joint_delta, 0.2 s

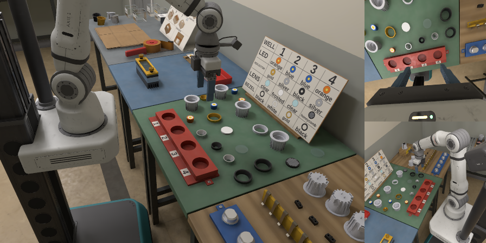R joints 16 8 118 0 55 -19, 458 -113 263, 0 0 -100, 7 -100 0, 78. Torso joints 490. Base. Camera 208 -900 727, 18 80 -58, 98 -22 1

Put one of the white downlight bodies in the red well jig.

R431534490506475556500 B500500500
